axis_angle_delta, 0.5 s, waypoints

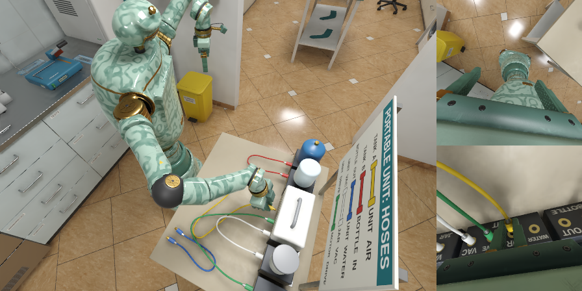R 546 -439 58, 37 -16 -91, 42 91 2, 14. L 291 138 336, 0 0 -100, 0 -100 0, 110. Base. Camera 380 -741 898, -4 58 -81, 100 1 -4

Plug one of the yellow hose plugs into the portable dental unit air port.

right position: 1.0 -0.5 0.1; rotation: 0.49 -0.87 0.11 0.2; gripper: 0.0
left position: 0.0 0.0 0.0
base: 0.0 0.0 0.0
